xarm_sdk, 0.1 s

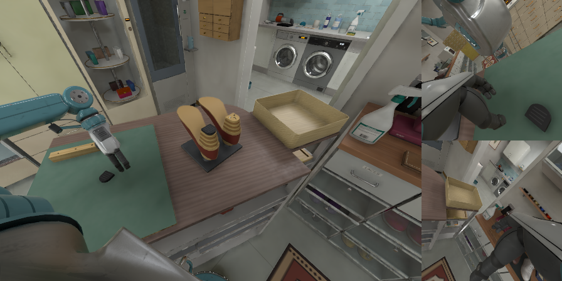R 419 -379 403, 0 0 -100, 100 0 0, 96, tips 15 -12 123, 21 106 124, 4 106 125. L 280 468 83, 0 0 -100, 21 98 0, 49, tips 15 -15 125, 24 -79 125, 6 -79 125. Base. Head 27 45. Camera 133 37 510, 64 32 -70, 45 -89 0
right.set_servo_cartesian([419.5, -378.9, 403.3, -180.0, -0.1, 89.9])
right.set_gripper_position(850)
right.move_thumb(15.0, -12.0, 123.1)
right.move_index(21.2, 105.6, 124.3)
right.move_middle(4.0, 106.3, 125.3)
left.set_servo_cartesian([280.0, 467.9, 82.9, -179.9, 0.3, 168.0])
left.set_gripper_position(435)
left.move_thumb(15.0, -14.7, 124.6)
left.move_index(24.0, -78.7, 125.2)
left.move_middle(6.4, -78.9, 125.2)
base.move(0.0, 0.0, 0.0)
head.move(26.6, 44.6)

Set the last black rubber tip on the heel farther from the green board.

right.set_servo_cartesian([419.5, -379.1, 403.0, -179.9, 0.0, 89.9])
left.set_servo_cartesian([252.3, 503.2, 57.9, -179.9, 0.3, 180.5])
left.move_thumb(15.0, -14.8, 124.7)
left.move_index(23.9, -78.5, 125.2)
left.move_middle(6.4, -78.8, 125.2)
base.move(0.1, 0.1, 0.0)
head.move(26.4, 44.5)
